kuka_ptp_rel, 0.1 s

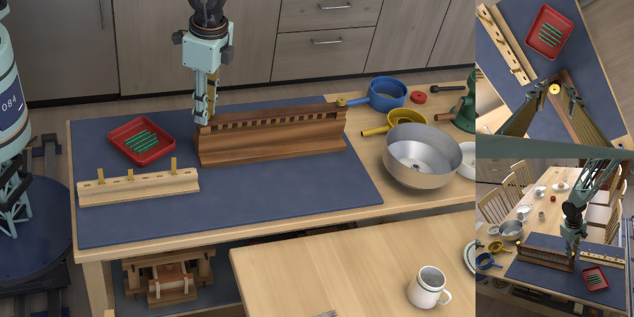R joints -2 35 117 0 28 8, 700 28 163, 0 0 -100, 10 100 0, 35. Torso joints 166. Base. Camera 1019 -1042 1081, -14 70 -69, 96 27 8

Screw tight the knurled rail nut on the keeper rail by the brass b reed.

PTP_REL {A1 0.02, A2 -0.01, A3 0.00, A4 0.03, A5 0.03, A6 -9.15}
